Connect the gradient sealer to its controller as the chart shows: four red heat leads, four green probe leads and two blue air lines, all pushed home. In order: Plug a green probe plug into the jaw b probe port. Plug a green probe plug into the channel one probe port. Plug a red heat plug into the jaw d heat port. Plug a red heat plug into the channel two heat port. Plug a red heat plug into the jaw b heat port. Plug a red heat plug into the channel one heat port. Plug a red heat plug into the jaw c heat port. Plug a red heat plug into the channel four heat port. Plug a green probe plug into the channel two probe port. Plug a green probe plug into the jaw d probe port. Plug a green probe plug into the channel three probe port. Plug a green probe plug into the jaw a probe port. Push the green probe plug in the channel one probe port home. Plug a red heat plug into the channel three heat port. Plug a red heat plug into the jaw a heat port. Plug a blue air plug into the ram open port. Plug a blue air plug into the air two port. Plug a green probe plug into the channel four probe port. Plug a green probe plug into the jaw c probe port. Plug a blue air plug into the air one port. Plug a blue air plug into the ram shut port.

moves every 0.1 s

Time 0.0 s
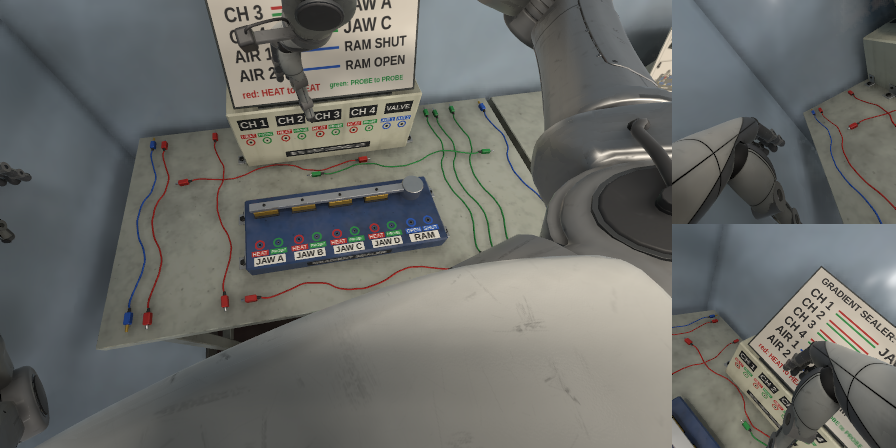C563 R484583358500600500461500592104t509490633i525612635m507613635r489613631e578545356 L366600310500600500539500408104t509510633i525388635m506387635r489387631e383616232 E477562

R501499499 L501499499
B496498497
B487492490
B475485481
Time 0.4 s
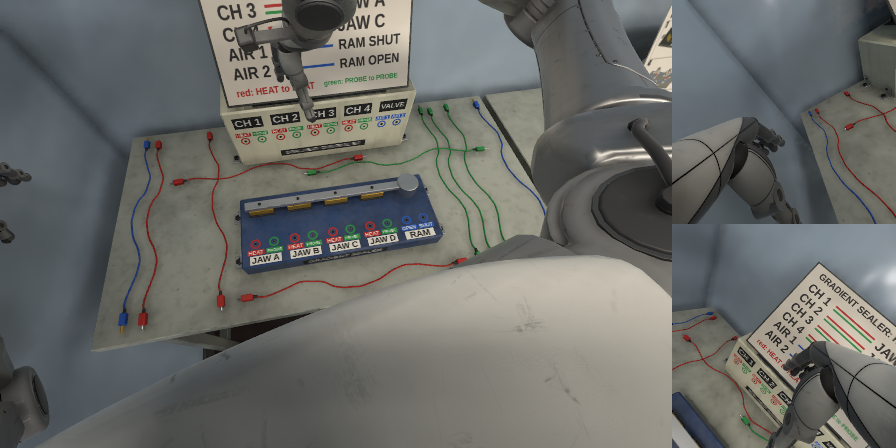C563 R485583357501600500461501592104t509490633i525612635m507613635r489613631e578545356 L367601309501600500539499408104t509510633i525388635m506387635r489387631e384616231 E477562

B463479473
B455474466
B450471462
B449471461
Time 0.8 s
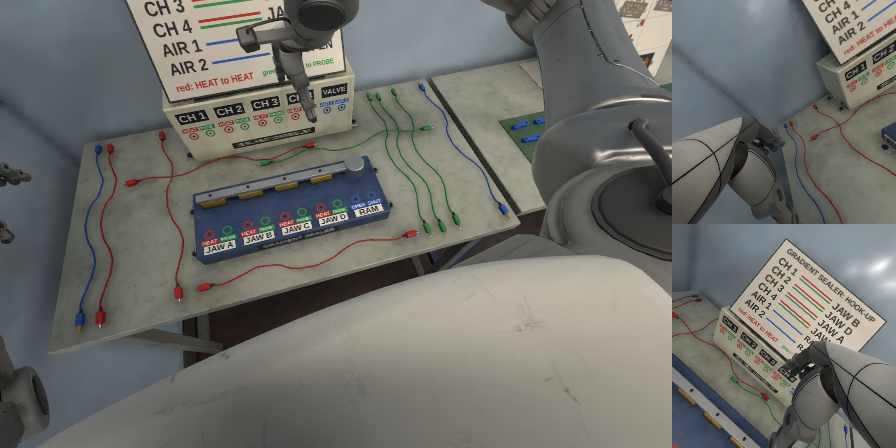C563 R484583357500600500461500592104t509490633i525612635m507613635r489613631e573545358 L366599309500600500539500408104t509510633i525388635m506387635r489387631e379616232 E477562

B453474464
B459477469
B469482476
B481489485
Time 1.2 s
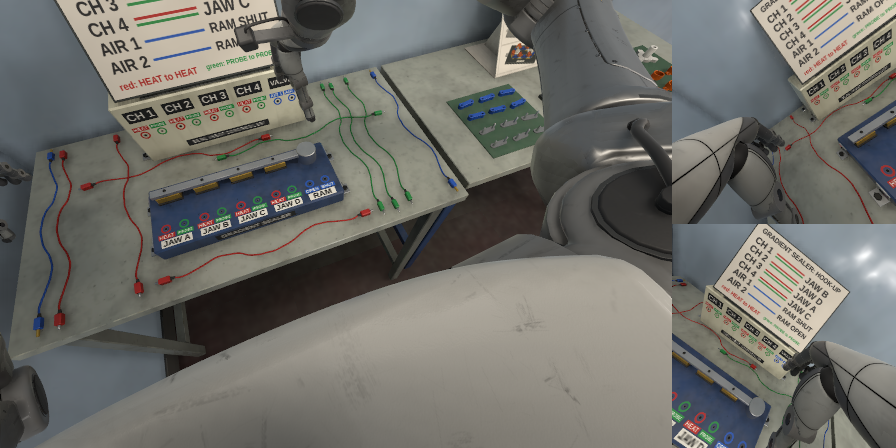C563 R484583358500600500461500592104t509490633i525612635m507613635r489613631e577545357 L366599310500600500539500408104t509510633i525388635m506387635r489387631e381616233 E477562

hold
hold
hold
hold
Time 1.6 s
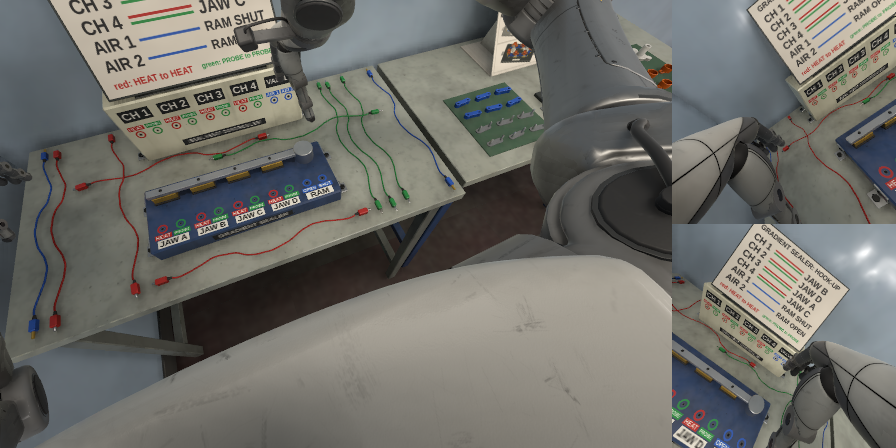C563 R484583358500600500461501592104t509490633i525612635m507613635r489613631e579545355 L366600310500600499539499408104t509510633i525388635m506387635r489387631e384616231 E477562

hold
hold
hold
hold
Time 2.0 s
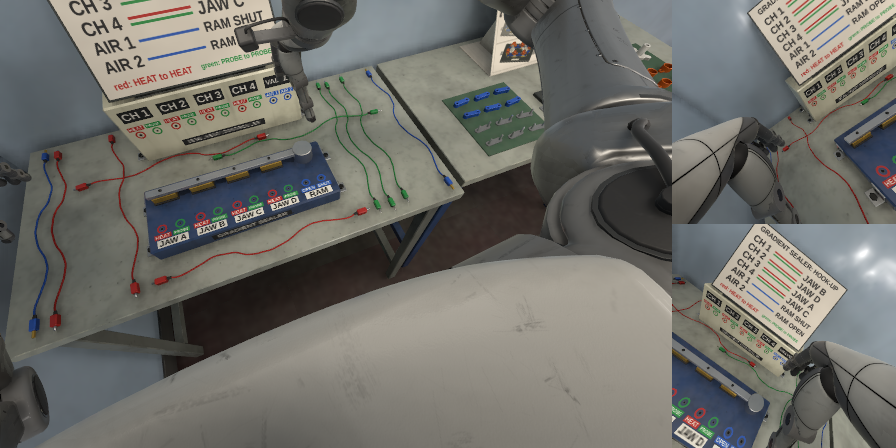C563 R484583358500600500461500592104t509490633i525612635m507613635r489613631e578545356 L366600310500600500539500408104t509510633i525388635m506387635r489387631e382616232 E477562

hold
hold
R501500498 L501499498
R502505498e500507500 L502504498e500506501
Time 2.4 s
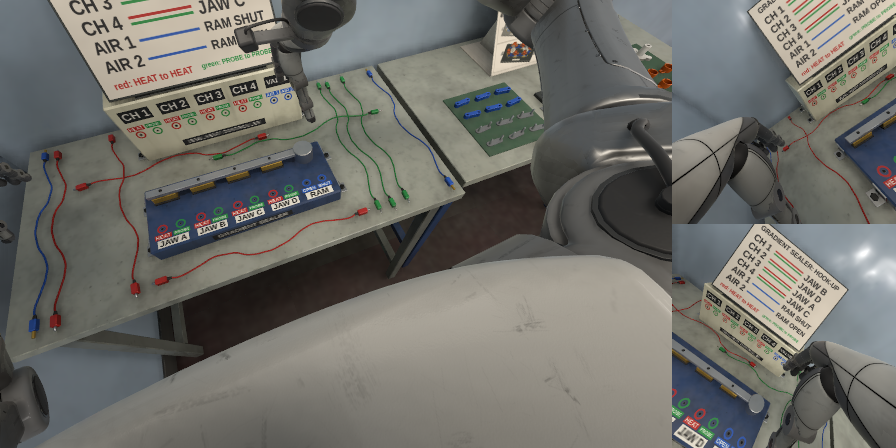C563 R484583358500600500461500592104t509490633i525612635m507613635r489613631e578545356 L366600310500600500539500408104t509510633i525388635m506387635r489387631e383616232 E477562

R501513499e500515500 L501513499e500514502
R501520500e500522500 L501521500e500520501
R500525500e500524500 L500525500e501523499
R501525499e500524500 L500524499e501523499
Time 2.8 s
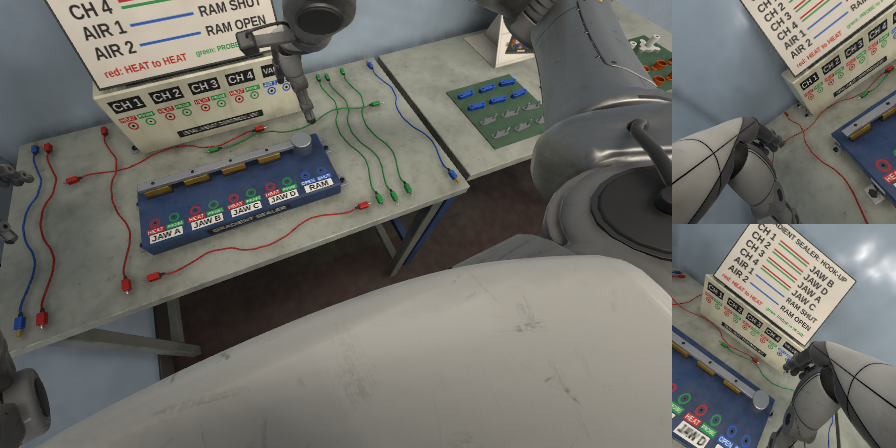C563 R484585358500600500461500592104t509490633i525612635m507613635r489613631e578545356 L366601310500600500539500408104t509510633i525388635m506387635r489387631e383616231 E477562

R501522498e500524500 L501522499e501522500
R501519499e499522500 L501519499e500520501
R501518499e499520500 L501518499e499519502
R501514499e499518500 L501513499e497517505
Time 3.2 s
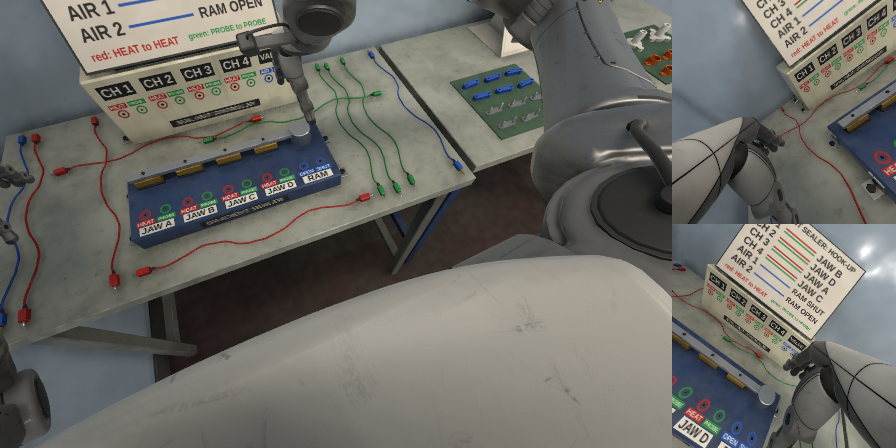C563 R484584358500600500461500592104t509490633i525612635m507613635r489613631e578545356 L366601310500600500539500408104t509510633i525388635m506387635r489387631e383616231 E477562

R501506499 L501506499e498510505
hold
hold
hold
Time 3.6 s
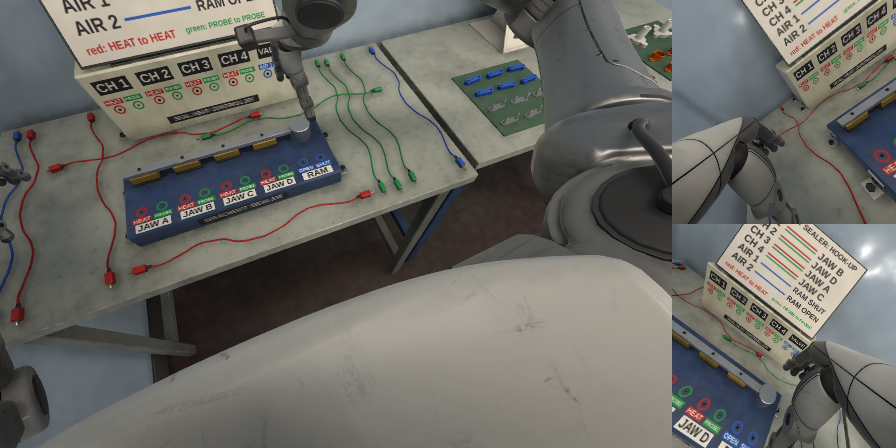C563 R484583358500600500461500592104t509490633i525612635m507613635r489613631e578545356 L366600310500600500539500408104t509510633i525388635m506387635r489387631e383616232 E477562

hold
E501499
E516485
E543460
E571435
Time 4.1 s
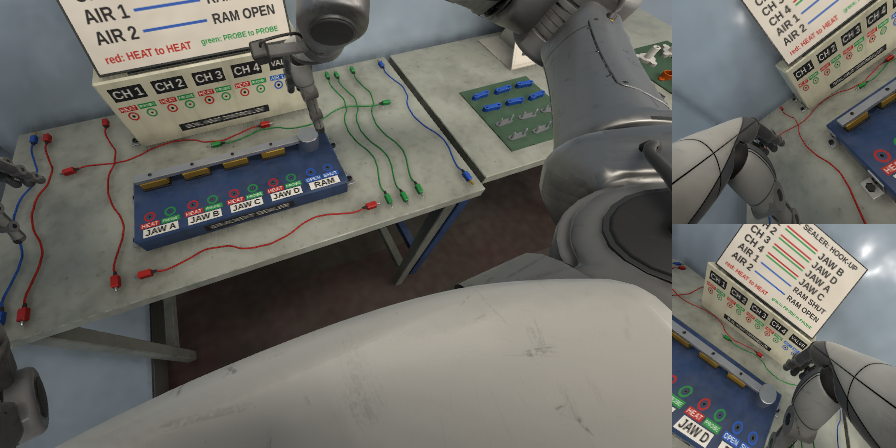C561 R489583358500600500464500593104t509490633i525612635m507613635r489613631e582546353 L369600314500600500536500407104t509510633i525388635m506387635r489387631e383617235 E479561

E583424
E573433
E546458
hold
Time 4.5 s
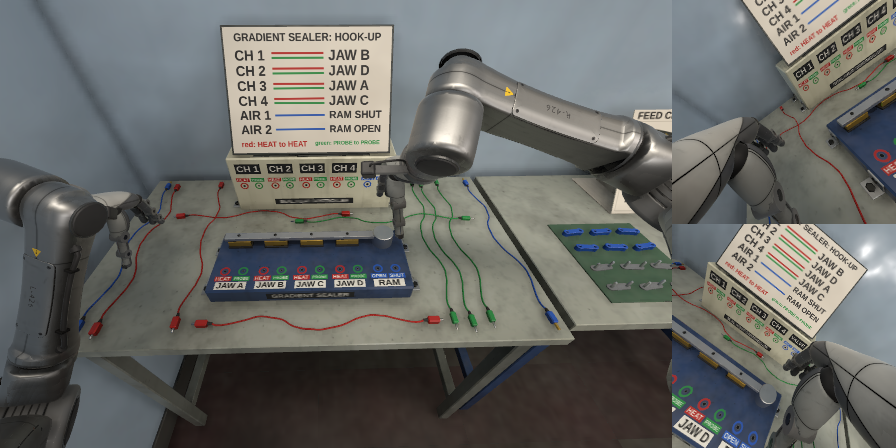C543 R531590351500600500497500600104t509490633i525612635m507613635r489613631e618552315 L404607349500600500503500400104t509510633i525388635m506387635r489387631e391623270 E498543

hold
hold
hold
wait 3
Li498500500m499510500r500504501
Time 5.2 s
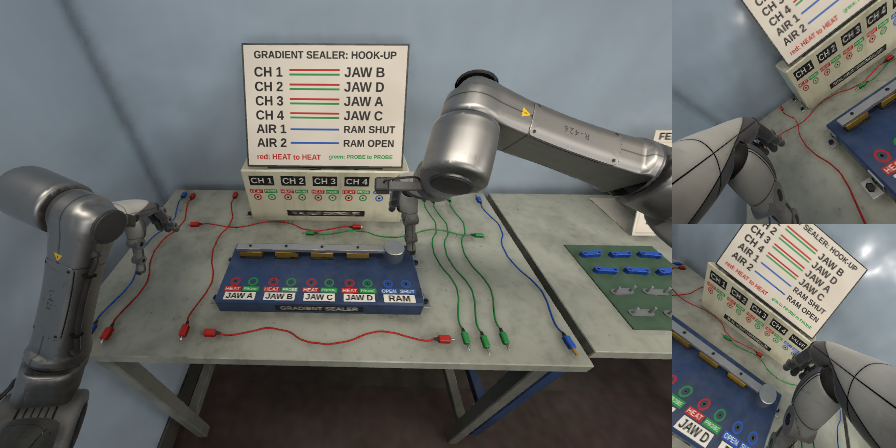C542 R535591349500600500500500600104t509490633i525612635m507613635r489613631e620553311 L407608351500600500500500400104t509510633i525388635m506387635r489387631e392624273 E500541

Li495500500m499537491r499525499
Li493500500m499558467r499561478
Li494500500m501550450r500563450
Lm501526460r502538445
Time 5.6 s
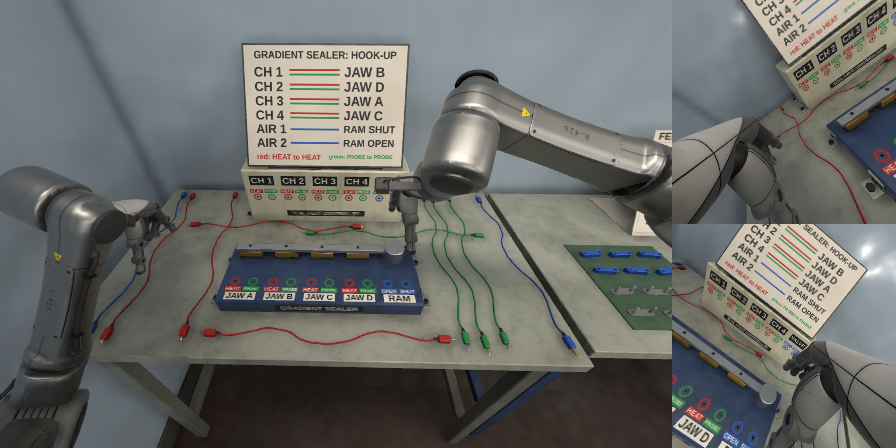C542 R535591349500600500500500600104t509490633i525612635m507613635r489613631e620553311 L407608351500600500500500400075t509510633i518388635m506450594r488454596e392624273 E500541

Lm501507478r502510463
Lm501502492
Lr500500496
Lm500500498
Ri498500500m499491500r500498500
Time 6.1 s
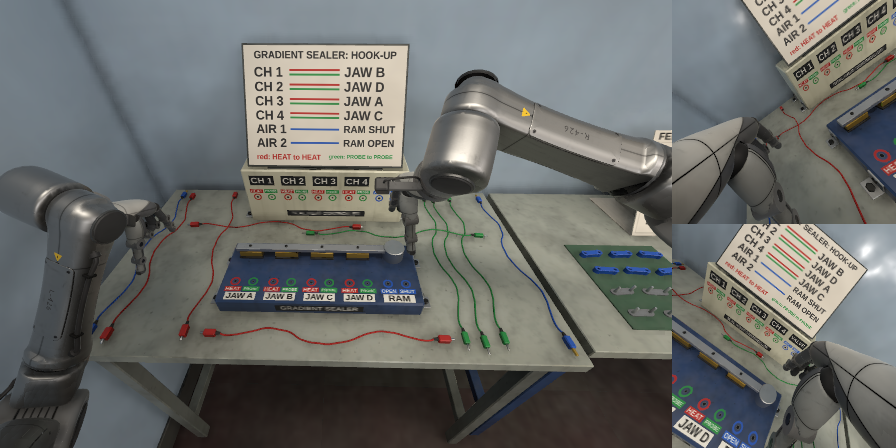C542 R535591349500600500500500600104t509490633i525612635m507613635r489613631e620553311 L407608351500600500500500400073t509510633i517388634m507453581r489457572e392624273 E500541

Ri496500500m498468493r499474500
Ri493500500m499444471r499442481
Ri494500500m501449453r500437454
Rm502470455r501462446
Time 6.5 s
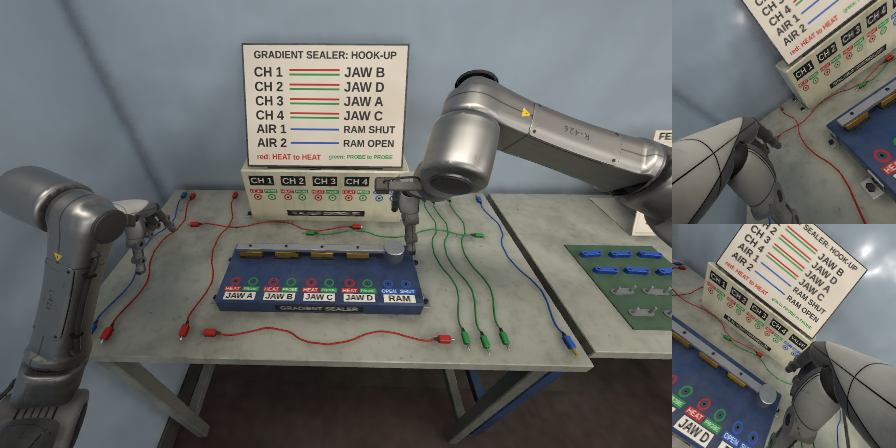C542 R535591349500600500500500600082t509490633i519612635m504565617r487567622e620553311 L407608351500600500500500400073t509510633i517388634m507453580r489457572e392624273 E500541

Ri498501500r502487464
Rm500497490
Rr501500493
hold
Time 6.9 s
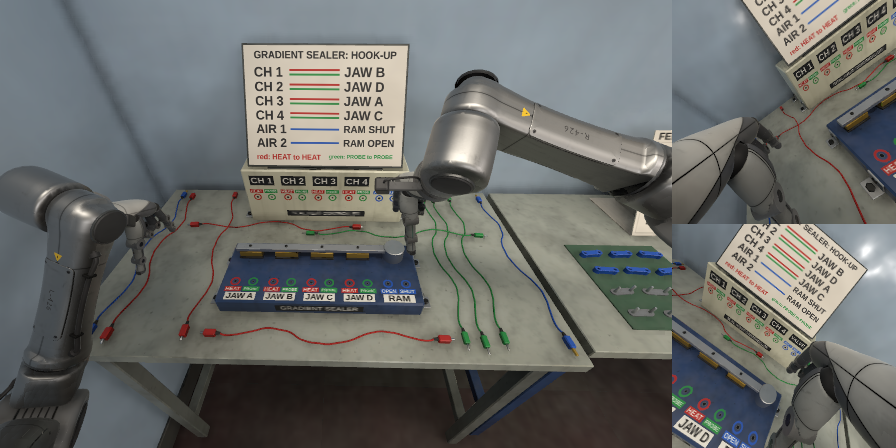C542 R535591349500600500500500600073t509490633i516611635m506547581r490543575e620553311 L407608351500600500500500400073t509510633i517388634m507453580r489457572e392624273 E500541

hold
hold
hold
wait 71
R502503502500500499500t501503501i500499501 L503497503500500501500t500497501i499505501e497495504
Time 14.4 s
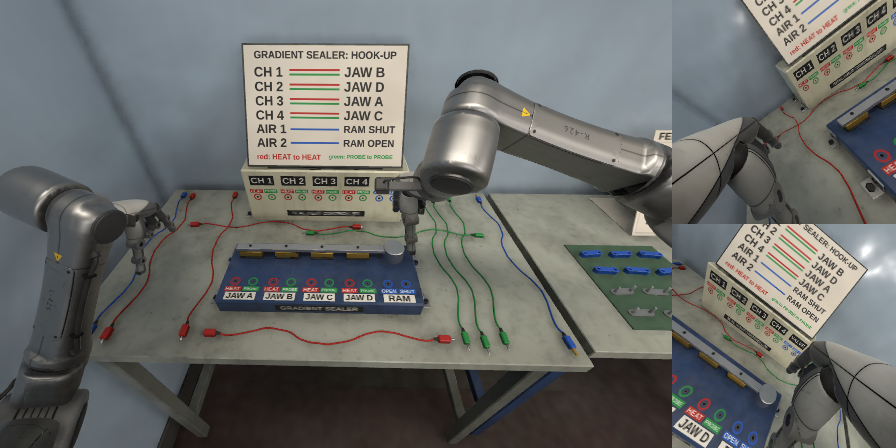C542 R535591350500600500500500600073t509490633i516611635m506547580r490544571e620553311 L407608351500600500500500400073t509510633i517388634m507453580r489457572e392624273 E500541

R503506505500501498500t501506501i500495501 L506496509t501494501i499509501e493490507
R505510509501502496500t502509501i500492501 L510496514499500502500t502491501i500511501e490485511
R508513513501502494500t502510500i500491500 L514495518499501503500t502490500i500511500e488481515
R511516517501503492500t502509500i500490500 L519493524499501504500t501491500i500510500e487474521
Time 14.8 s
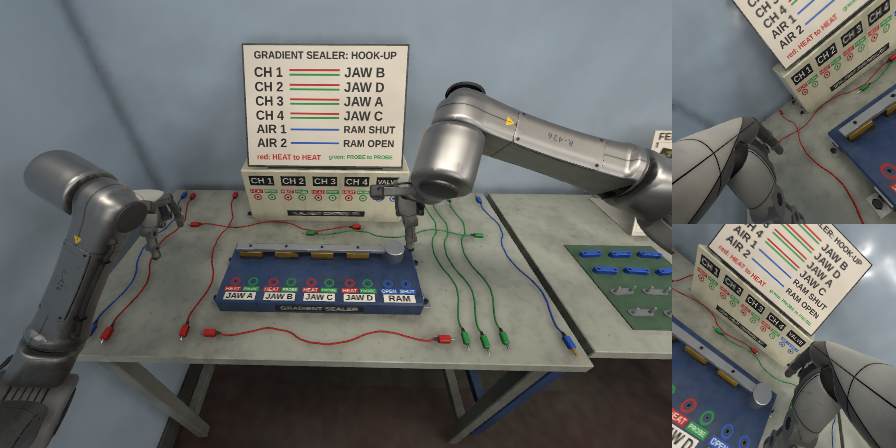C542 R538596355508600500502500600056t510501634i516600636m506547580r490544571e619554312 L412606359496600498500498400055t510499634i516402635m507453580r489457572e388618278 E500541

R514519520502504490500t502509500i500490500 L523493528499501505500t502491500i500511500e488469526
R518520522502504488500t502510500i500490500 L527493530499501506500t502490500i500511500e492465530
R520520522502504487500t502510500i500489500 L529494530499500506500t502490500i500511500e503470533
R521518521502505487500t502510500i500490500 L529495528499501506500t502491500i500510500
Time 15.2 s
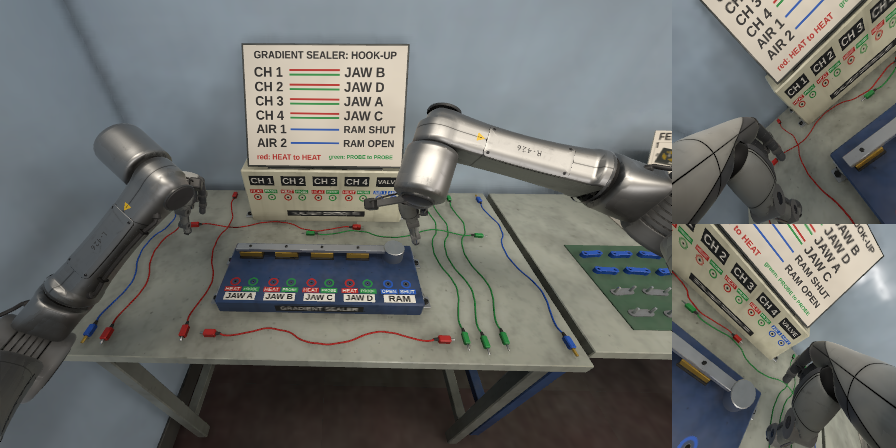C542 R546605365525597501508497600038t512513634i517587636m506547580r490544571e616555314 L423604372486599495500495400036t512487634i516416635m507453580r489457572e385604290 E500541

R522516520503505486500t502509500i500489500 L530497525499501506500t502491500i500511500
R523514520503506485500t502509500i500489500e487490509 L532499523498501507500t501491500i500510500
R523512518502506485500t501508500i499494500e487484510 L532500520498501507500t501492500i500505500
R515506511502503490500t501507500i499494500e491487507 L520499512500501505500t501492500i500504500
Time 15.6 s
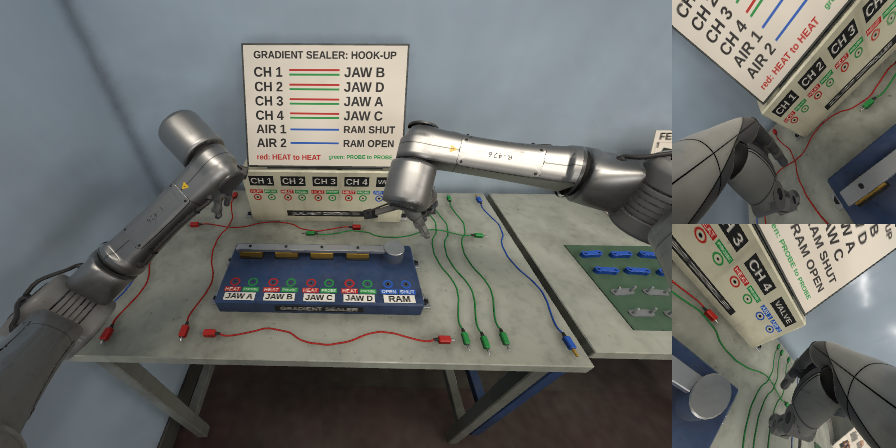C542 R556611373545589500515492598022t514524634i516577636m506546580r490544571e611552317 L435604381476597491499491400021t514477634i516426636m507453580r489457572e396598303 E500541

R506501503t500501500i500494499 Lt500499499i500505499
Rt501515496i503478494m500501498r500500498 Lt501484496i503520495m500500498r500500497
Rt500501500i500498500m500501500r499500500 Lt500499500i500501500m500500501r500500499
Rt500500501i500503501 Lt500499501i499495501m500500501
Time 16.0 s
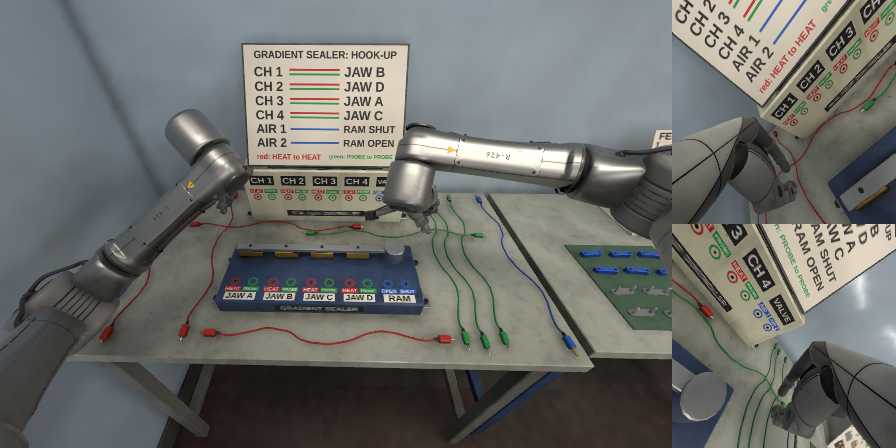C542 R557611374546589502515490598009t515531633i517566634m506547579r489544571e611550318 L436603382475597492498492400009t515469633i518435634m507453580r489457570e397598305 E500541

Rt500510498i501494498m500500499r500500499 Lt499504502r500500502
R507501503499499498500t500500501i499504500m500500501r500500501 L508501502501501502500r500500501
R518503509497498494500i499505501 L521503507502503506500
R530506515496497493500m500500501r500500501 L533506510503504508500
